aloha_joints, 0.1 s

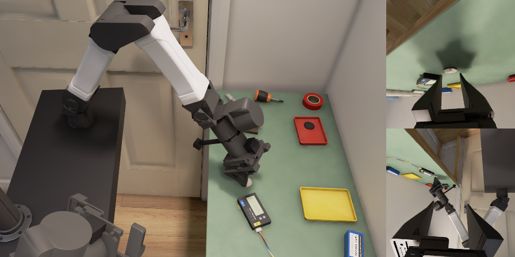R joints 40 -51 147 26 74 -10, 222 -113 993, 44 73 -52, -86 52 0, 75. L joints 19 32 114 -6 81 -10, 497 126 802, 55 -36 -75, 54 84 -1, 41. Camera 326 -362 1556, 4 66 -75, 100 -6 1
[0.336, 0.552, 1.992, -0.104, 1.406, -0.174, 0.55, 0.691, -0.883, 2.567, 0.461, 1.283, -0.179, 1.00]

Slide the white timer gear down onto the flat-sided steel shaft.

[0.337, 0.570, 1.994, -0.133, 1.408, -0.175, 0.55, 0.691, -0.883, 2.567, 0.461, 1.283, -0.179, 1.00]
